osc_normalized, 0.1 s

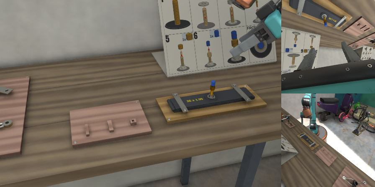R 512 166 201, 63 24 -74, -35 94 0, 70. Camera 151 756 504, 65 -50 -57, -61 -79 -1

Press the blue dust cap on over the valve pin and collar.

done
